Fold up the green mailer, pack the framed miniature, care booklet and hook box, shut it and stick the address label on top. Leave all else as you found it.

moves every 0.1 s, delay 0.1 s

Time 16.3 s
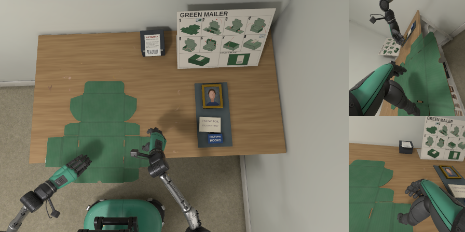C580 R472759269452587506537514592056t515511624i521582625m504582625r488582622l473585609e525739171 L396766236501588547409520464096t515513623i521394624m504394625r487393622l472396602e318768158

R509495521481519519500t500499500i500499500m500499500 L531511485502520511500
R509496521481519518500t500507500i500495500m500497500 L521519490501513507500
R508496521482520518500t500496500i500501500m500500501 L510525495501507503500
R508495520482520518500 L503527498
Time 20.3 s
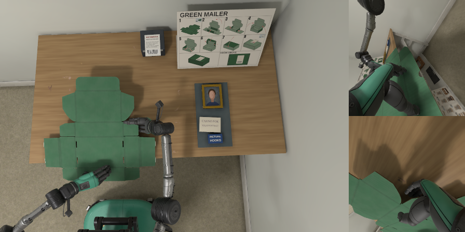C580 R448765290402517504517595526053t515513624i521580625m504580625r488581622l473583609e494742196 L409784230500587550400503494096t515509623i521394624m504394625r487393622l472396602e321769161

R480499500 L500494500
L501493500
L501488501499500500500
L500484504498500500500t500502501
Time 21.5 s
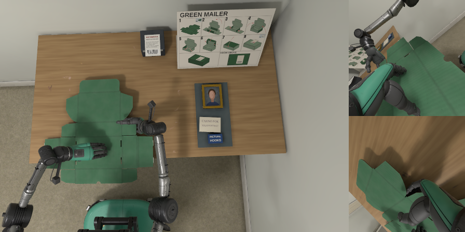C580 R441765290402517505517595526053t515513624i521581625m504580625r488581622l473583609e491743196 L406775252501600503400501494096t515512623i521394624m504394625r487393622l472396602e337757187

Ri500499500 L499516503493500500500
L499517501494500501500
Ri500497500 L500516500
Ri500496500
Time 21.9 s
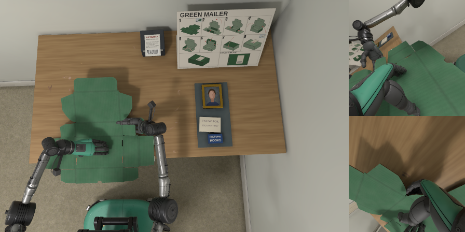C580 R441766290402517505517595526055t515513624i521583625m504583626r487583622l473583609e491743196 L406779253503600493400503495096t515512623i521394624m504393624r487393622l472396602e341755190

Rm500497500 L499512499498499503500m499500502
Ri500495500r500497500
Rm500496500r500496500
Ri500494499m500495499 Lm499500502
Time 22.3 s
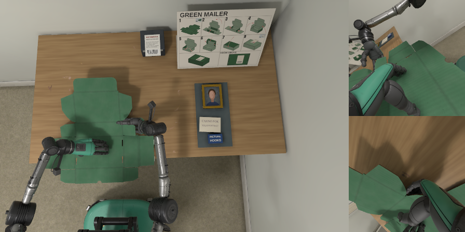C580 R441766290402517504517595526055t515513624i521582626m504583626r487583622l473583609e491744196 L406779253504600492400504494096t515513623i521394624m505394624r487393622l472396602e341755190

Rr500495499
Ri500495500 Lm498499502
Rm500496499r501495499 Lt501499500m498499502
Ri500496500 L499512499499500504500
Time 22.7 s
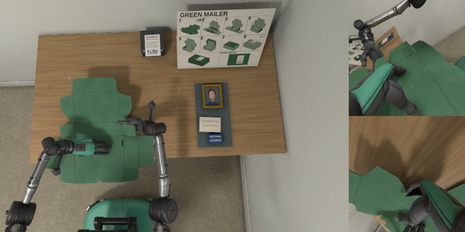C580 R441765290402517504517595526053t515513624i521580625m504581625r487582621l473583609e491744196 L406779253504600492400504494096t515513623i521394624m505394625r487393622l472396602e341755190

Lm498499502
Rr500495500
Lt501498500
Rr500495500 Lm498499502
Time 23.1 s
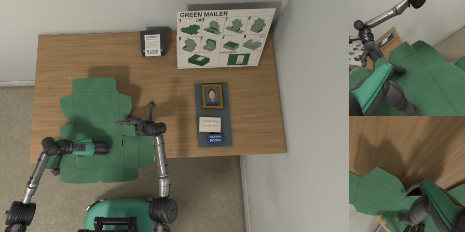C580 R441765290402517504517595526052t515513624i521579625m504580625r488582621l473583609e491744196 L406779253505600493400504495096t515513622i521394624m505394625r487393622l472396602e341756190

Rm501496500
Ri500498500 Lt501496502
Rr501494499 Lt501495502
Lm497499501
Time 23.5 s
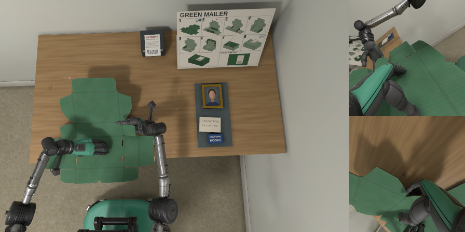C580 R441765290402517504517595526052t515513624i521579625m504580625r487582622l473583609e491743196 L406779253505600493400504495096t515512623i521394624m504394626r487393622l472396602e341756190

Lt501496500
hold
Rr500494500
Ri501499500 Lt500496501m498499500
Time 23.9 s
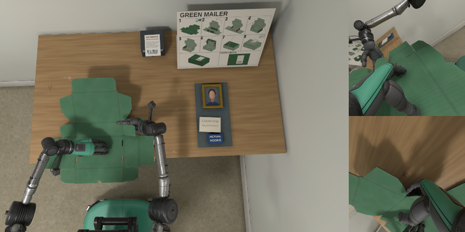C580 R441765290402517504517595526052t515513624i521579625m504580625r488581621l473583609e491743196 L406779253504600493400504495096t516511623i521394624m504393626r487393622l472396602e341756190

hold
Rm500497499
Ri500499500 L500512499
Rm499497499
Rr501493499
hold
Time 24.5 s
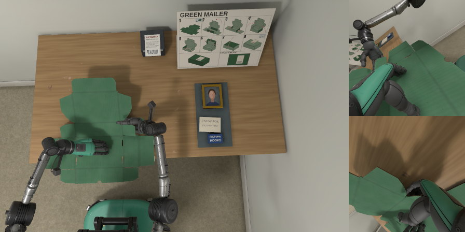C580 R441765290402517504517595526052t515513624i522580625m504580625r487582622l473583609e491743196 L406779253504600493400503495096t515511623i521394624m504394625r487393622l472396602e341755190

Ri499500500m500497500
hold
Rr500493499
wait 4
R493497497509498500500m501497500 L500510499
R487495492520497500500 L500509499
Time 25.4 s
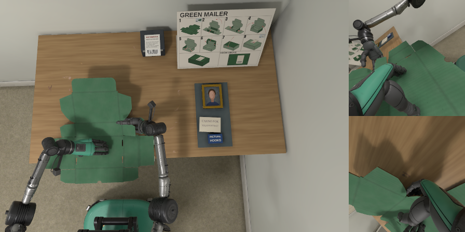C580 R441765290402517505517595526052t515513624i521580625m504580625r487581622l473583609e491743196 L406779253504600493400503495096t515511623i521394624m504394625r487393622l472396602e341755190

R489494487527496504500r501493499 L500509499m498499501
R495494485529495508500
R500497484529492510500m500497499
R502500484529490511500r500494500 Lm499498501
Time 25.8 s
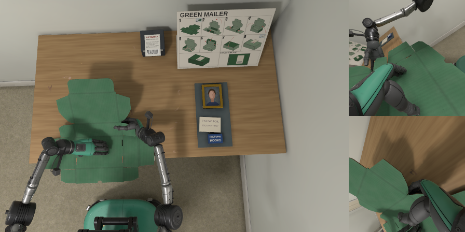C580 R438763286401511504511581558053t515513624i521581625m505580626r488580621l473583609e497755186 L406779253504600493400504495096t515510623i521394624m504394625r487393622l472396602e341755190

R503502483529489511500 L499510499501500503500
R502503481529489508500r500495500 L499509498505499503500
R500503478530491503500i501498499r500497500 L499508497510499504500
R498503477531494500500 L499507497515499503500
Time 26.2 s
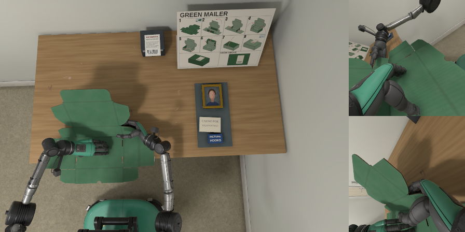C580 R440762279400499491492549587053t515513624i521581625m505580625r488578621l473583609e496764177 L406780253503600496400503495096t515509623i521394624m504394626r487393622l472396602e340756189

R498502477530496498500m499498500r500499500 L499506497518499502500
R499503478527497496500i500497500m499499500r500502500 L498506496519499502500
R499503481522499495500m500502500r500504500 L498506497519500501500t497497501m501501500
R499504484519500494500i500497501r500504500 L499506497519500500500t496497501
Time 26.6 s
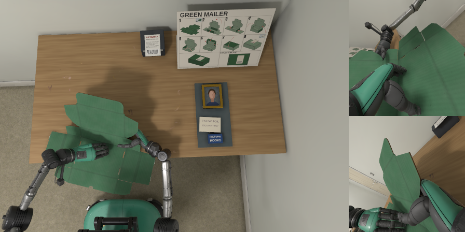C580 R440763269401507486486509599052t515513624i521581625m504578625r488576621l473583609e493771168 L406780252499598520400500494096t518510623i521394624m503392626r487393622l472396602e334760183

R498505485516500493500i500496501r500503500 L499506497519500500500t496496501m501501499
R498505485514500493500 L499505497518501500500
R498506485513500493500i500494500 L499504498513501499500t499497500
R498507486512500494500 L500504500507500499500
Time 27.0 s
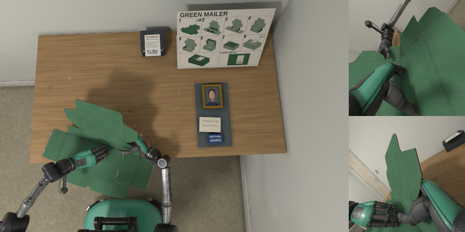C580 R439765263403520490487486598054t515513624i521583626m504580625r488580621l473583609e493775161 L406780252499589545400501495096t513510623i521393624m504393625r487393622l472396602e329764176

R498507488510500495500e503504487 Lt501498500i500502501
R498507489508500495500 L499503500t503498501
R498507490507500495500 Li500502501
R498506491506499496500i500495499 Lt504498501
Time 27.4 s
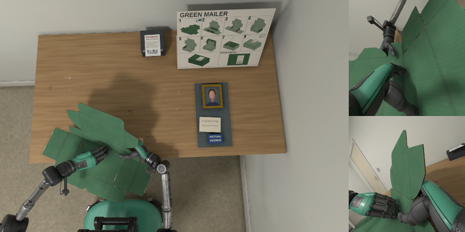C580 R439768258404529495486472595053t515513624i521581626m504580625r488581621l473583609e494776155 L406780252499587550400502495096t512509623i521393624m504393625r487393622l472396602e327765174

R498505495503499498500
Lt504497501
R499502499t499500501i501494500
Lt505498500
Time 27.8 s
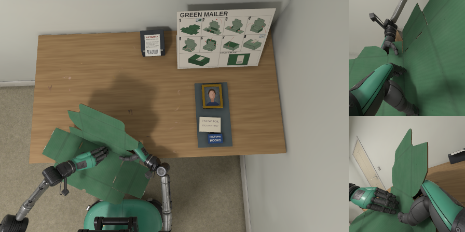C580 R439769256405532496485467593053t515513624i520581625m504580625r488581621l473583609e494777153 L406780252499587550400502495096t513510623i521395624m504393625r488393622l472396602e327765174

Lr499500500
Rt500501500 Lt505498501i501501500
hold
Ri501493500 Lt506497501r498500500
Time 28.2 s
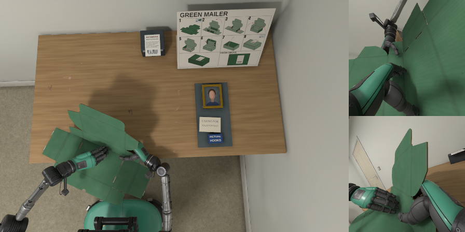C580 R439769256405532496485467593053t515513625i521581625m504580625r488581621l473583609e494777153 L406780252499587550400502495096t514510622i521395624m504393625r488393621l472396602e327765174

Lt506497501i501499500
hold
Rt500500499 Li501498499
hold
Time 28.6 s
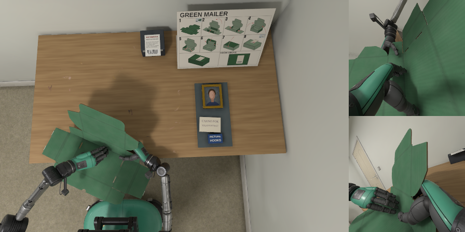C580 R439769256405532497485467593052t515514625i521581626m504580625r488581621l473583609e494777153 L406780252499587550400502495096t514510623i521395625m504393625r488393621l472396602e327765174

Lt506498501
Lt507498501i501497499r498499500
Ri500493499
Lt507498500r497499500
Lt507499500i501497499
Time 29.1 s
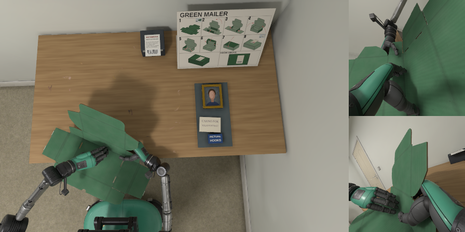C580 R439769256405532497485467593052t515514624i521580625m504580625r488581621l473583609e494777153 L406780252499586550400502496096t515509623i521395624m504393625r488393621l472396602e327765174

L499504500500499500500
Rt500499501 Lt509499500
hold
Ri501493500 Lt509499501
hold
Li500501500
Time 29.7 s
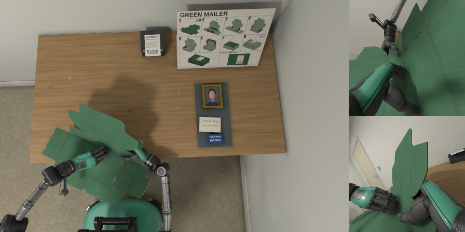C580 R439769256405532497485467593053t515513625i521580625m504580625r488581621l473583609e494777153 L406780252499586551400501496096t515509623i522393624m504393625r488393621l472396602e327765174

Rt500501500
Lt508499499
Lr497499500
Lt509499500i500501501
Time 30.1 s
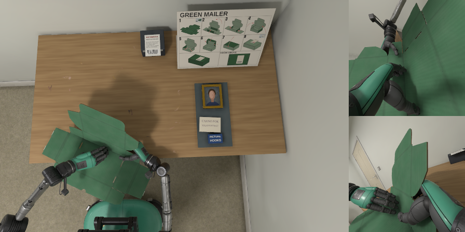C580 R439769256405532497485467593052t515513625i521580626m504580625r488581621l473583609e494777153 L406780252499586551400501496096t515510623i521393623m504393625r488393622l472396602e327765174

Rt500501499 Lt506498501i500502501
Lt504498501
Lt503499500r497499500
hold
Rt500499500 Lt503499500
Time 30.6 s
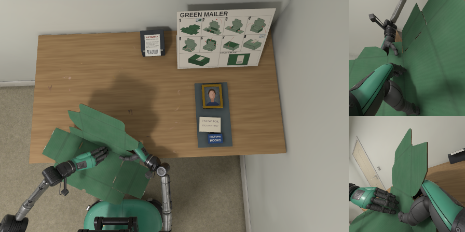C580 R439769256405532497485467593051t515514624i521580626m504580625r488581621l473583609e494777153 L406780252499586550400502496096t515510623i521394624m504393625r487393622l472396602e327765174

Lt504499500
Lt502499500
Lt504499500
hold
Rt500499501 Li501502501
Ri500494499 Lt500498500
Lt503499500
Rl500499500 Lt504499500
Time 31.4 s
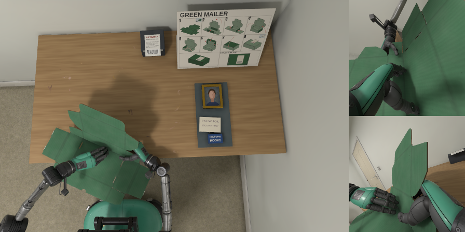C580 R439769256405532497485467593053t515512625i521580625m504580625r488581621l473583609e494777153 L406780252500586550400502496096t514509622i521394624m504393625r487393622l472396602e327765173

R499500499495501500500t500505500i500498500m500496501r500495500l500495500 Li501503501
R500499500488504500500i500499500
R501499500482506499500m500495500l500495500 Lt504499501
R502498501480507499500t500505499i501500500m500494499r500495500l500495500 Lr499500500
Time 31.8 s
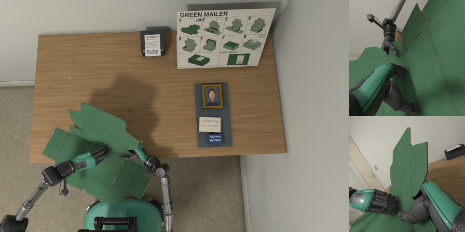C580 R439769256405532497489478597048t515516625i520581625m504577626r488576621l473578609e496777152 L406780252500586550400502496096t515509622i521394624m504393625r486393622l472396602e327765173

R502498502480508499500t500505499m500494499l500495500
R502498502480508499500m500495500r500496500l500495500 Lt501499500r502500500
R502498502480507499500t500503500m500496500r500496500l500495500 Lt503499500r502500500
R502498503481507499500t500503500m500496500r500496500l500495500 Lt502499500
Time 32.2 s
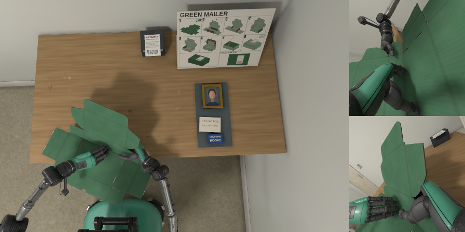C580 R440769257405532497500507600039t515521624i521581625m504570625r488572621l472572609e502774152 L406780252500587550400502495096t515509622i521394624m504393625r486393622l472396602e327765173

R503498503481507499500m500496500r500496500l500495500 Lt504499500
R503499502480507499500t500503500m500496500r500496500l500495500 Lt503499500
R503499502480507498500t500503500m500496500r500496500l500495500 Lt502499500i501504500
R502499503481507498500t500503500m500496500r500496500l500495500 Lt504499501i501504501
